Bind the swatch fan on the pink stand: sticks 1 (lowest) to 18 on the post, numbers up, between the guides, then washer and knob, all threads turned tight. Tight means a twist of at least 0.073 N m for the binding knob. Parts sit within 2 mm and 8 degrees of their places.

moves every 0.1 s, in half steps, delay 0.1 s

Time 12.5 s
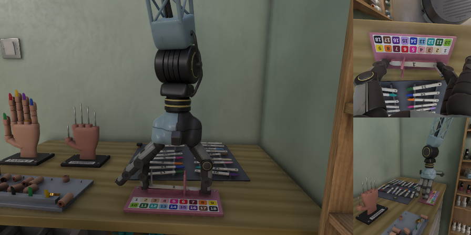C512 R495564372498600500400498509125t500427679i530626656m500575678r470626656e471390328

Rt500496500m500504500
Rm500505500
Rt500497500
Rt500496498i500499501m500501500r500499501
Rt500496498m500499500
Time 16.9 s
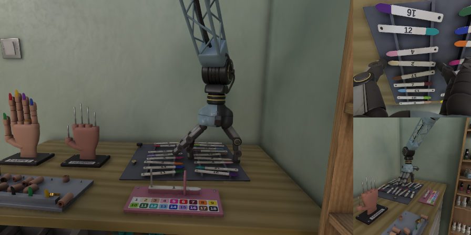C512 R527566424498600500401498516128t500423677i530625657m500574679r470625657e481421349

Rt500507502m500495501
Rm500495501
Rt500507502
hold
hold
R496482494
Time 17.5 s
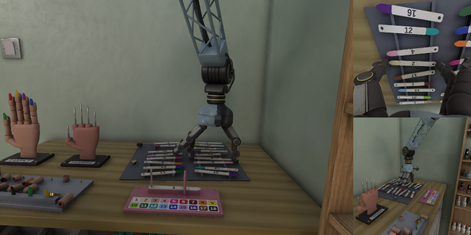C512 R527566424499600500401499516122t500427679i530625657m500572679r470625657e481421349

R490462486
R480442466
R466438444500498500500
R454444424
R446454412498496502500
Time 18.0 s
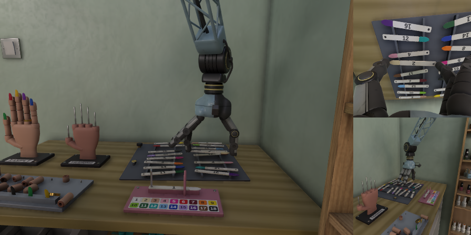C512 R522554415499600501401499515121t500428679i530625657m500573679r470625657e476405341

R442466406498494502500
R442476404
R440482404500496502500
R440488404498496502500
R442496408498496502500
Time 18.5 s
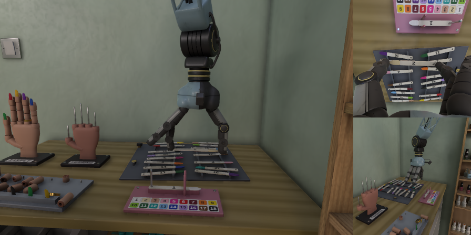C512 R507547391499600501401499511121t500428679i530625657m500573679r470625657e468387327

R448502416498496502500
R458506430
R470510448
R480514470
R490514484
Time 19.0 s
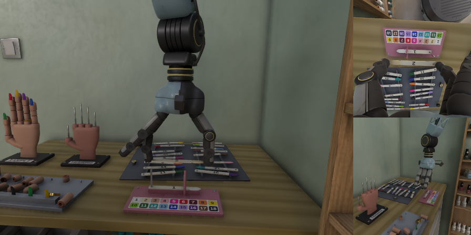C512 R496548374499600500400499509121t500428679i530625657m500573679r470625657e465381321

R498508494500500500500
R500504498
hold
hold
hold
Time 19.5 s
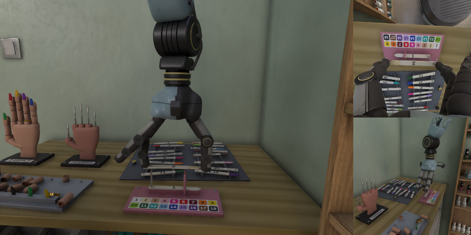C512 R495550372498600500400498509121t500428679i530625657m500573679r470625657e465381321

hold
R500502502
R500506502
R500510500
R500512500
R498512500
R498520500
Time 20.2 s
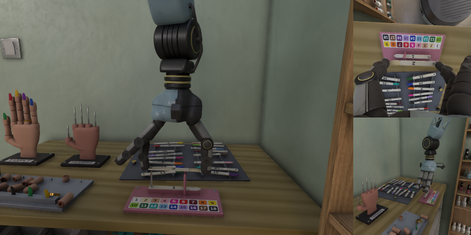C512 R495552372498600500400498509121t500428679i530625657m500573679r470625657e466382322

R500526500
R502532500
R500532500
R500532500
R500528500
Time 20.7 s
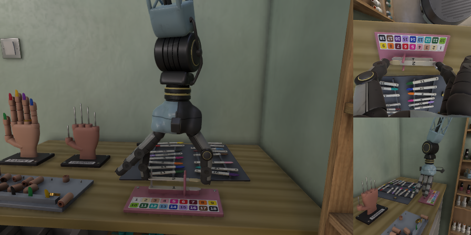C512 R495559372498600500400498509121t500428679i530625657m500573679r470625657e469387326

R500520500
R500510500
hold
hold
hold
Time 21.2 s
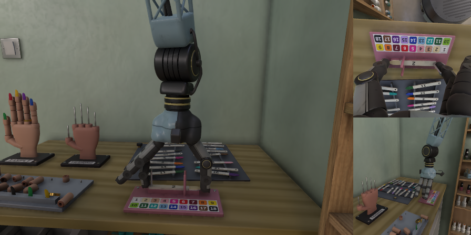C512 R495563372498600500400498509121t500428679i530625657m500573679r470625657e471390328

Rt500502500i500501499m500497500r500501499
Rt500499500i500501500m500500501r500501500
Ri500501500m500501500r500501500
Rt500499500
Rt500499500m500501500
Rt500499500i500499501r500499501
Rt500496500m500503500
Rt500494499m500503500
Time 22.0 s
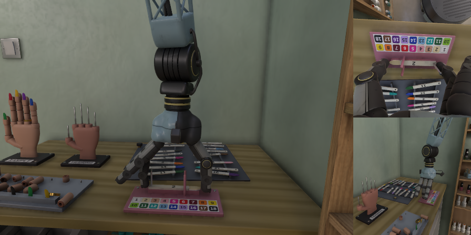C512 R495563372498600500400498509125t500426679i530625657m500575679r470625656e471390328

Rt500494498m500503499
Rt500495498
Rt500496498m500502499
hold
hold
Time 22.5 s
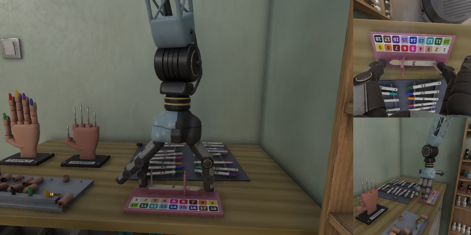C512 R495563372498600500400498509136t500420677i530625657m500579678r470625657e471390328

R504488512t500501499m500499500
R510476530t500505500i500498501m500494501r500498501
R520472558t500501500i500499500m500499500r500499500
R526480580t500501500m500498500
R532486598502498500500t500499500i500502498m500501500r500502498
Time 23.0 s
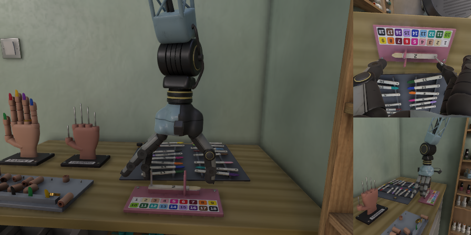C512 R497559378499600500400499509131t500421676i530623658m500576679r470623658e470389328

R536492604504498500500
R536492608i500501500r500501500
R536496606504500498500
R536498608506498498500
R536498606
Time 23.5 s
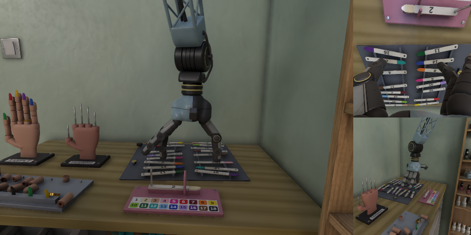C512 R507557405498600502400498508133t500421676i530626656m500577678r470626656e473398338

R536498606504500498500
R536500608504500498500
R536502606506498498500
R538504604
R536504606506500498500
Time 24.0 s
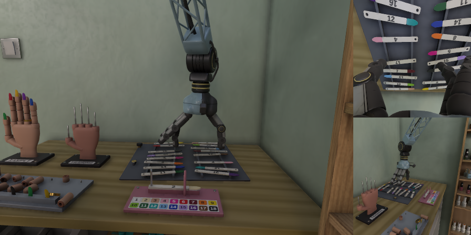C512 R516557432499600505400498507133t500421676i530625657m500577678r470625657e476413350

R534504606
R534506600504500498500
R532508592504498498500
R526510576
R520512556
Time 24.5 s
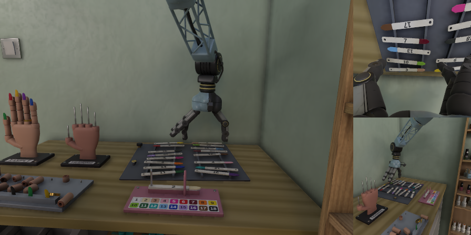C512 R525558459499600507400498506133t500421676i530625657m500577678r470625657e476435364

R512512534
R506512518
hold
hold
R502500500
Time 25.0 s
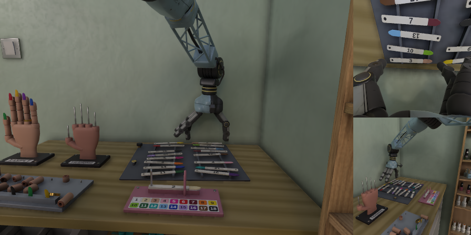C512 R528561467499600508400499506133t500421676i530625657m500577678r470625657e475446370

hold
hold
hold
hold
hold
R500506502
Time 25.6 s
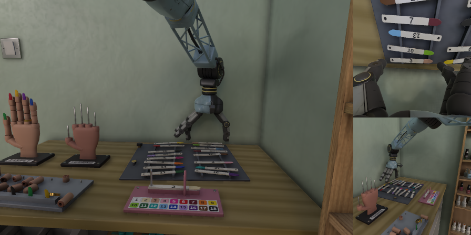C512 R528561467499600509400499506133t500421676i530625657m500577678r470625657e475446370

R500514502502502502500
R500520502
R500520502
R498514502
R498510500
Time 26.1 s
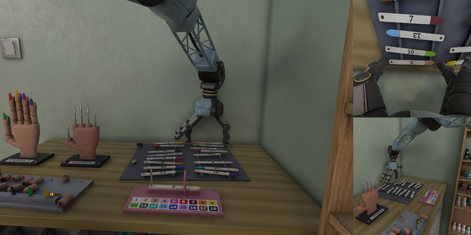C512 R529564468499600509400498506133t500421676i530625657m500577678r470625657e475449370

hold
hold
hold
Rt500501500i500501499m500497501r500501499
Rt500507502m500495501
R500500500m500495501
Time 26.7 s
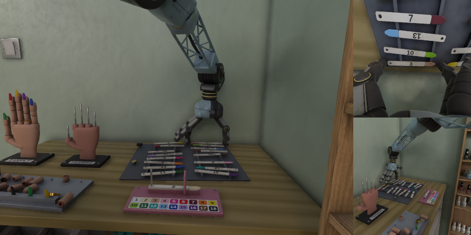C512 R528566468499600509400498506133t500421676i530625657m500577679r470625657e475450370

Rt500507502m500495501
Rt500507502m500495501
Rt500507502m500495501
Rm500495501
hold
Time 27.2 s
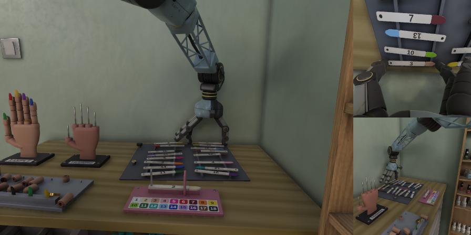C512 R529566468499600509400499506122t500426678i530624657m500572680r470624657e475450370

hold
R496484492
R492464480500502500500
R486448458500514500500
R478448438500528500500e502396456
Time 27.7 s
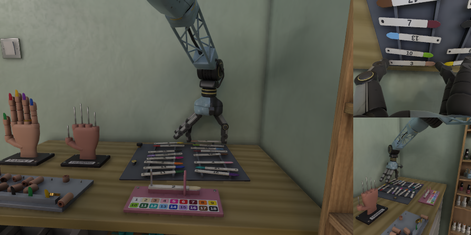C512 R528561465500600509400499508121t500428679i530624657m500572680r470624657e475445369

R472456422500550502500e492386454
R470464416498570502500e474390464
R468472416498584502500
R468478420498588500500
R470480418498590500500
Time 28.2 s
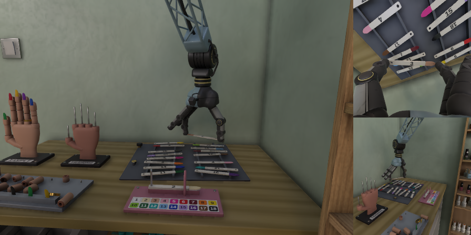C512 R520552445504600509420498560121t500428679i530624657m500572680r470624657e471417359

R470482418498594500500
R468486416498598502500
R468488416498600502500
R468490412498602500500
R466492410498604500500
